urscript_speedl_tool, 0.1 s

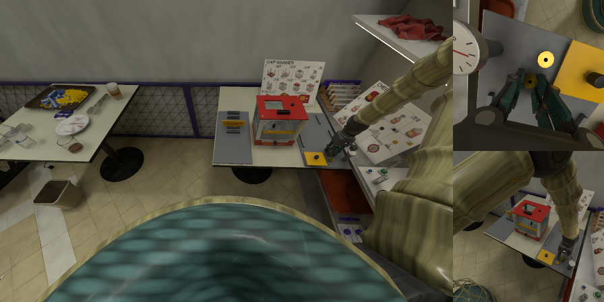R 620 737 525, 0 100 0, -100 0 5, 24. Base. Camera 766, 0 81 58, 100 0 0

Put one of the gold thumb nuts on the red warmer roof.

speedl(in_tool([-0.034, 0.027, -0.167, 0.00, 0.00, 0.00]), a=5)
rq_move(255)
set_base([0.000, 0.000, 0.00])
